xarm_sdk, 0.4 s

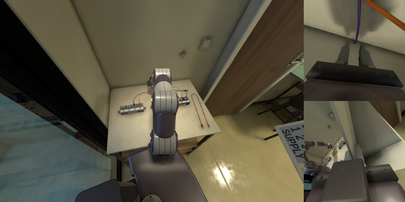R 468 -264 334, 43 88 -22, 72 -48 -49, 7. L 206 777 50, -8 66 -75, -99 -11 1, 28. Base. Head 70 52. Camera -32 72 741, 21 58 -79, 94 -34 0
right.set_servo_cartesian([467.8, -264.5, 334.1, -114.1, -57.3, -5.6])
right.set_gripper_position(65)
left.set_servo_cartesian([205.9, 777.1, 50.1, 179.0, 41.7, -84.6])
left.set_gripper_position(255)
base.move(0.0, 0.0, 0.0)
head.move(69.9, 52.0)

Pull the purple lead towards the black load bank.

right.set_servo_cartesian([467.8, -264.1, 334.9, -112.7, -57.8, -6.8])
right.set_gripper_position(0)
left.set_servo_cartesian([208.6, 776.6, 26.0, 179.1, 41.8, -84.6])
base.move(-0.1, -0.1, 0.0)
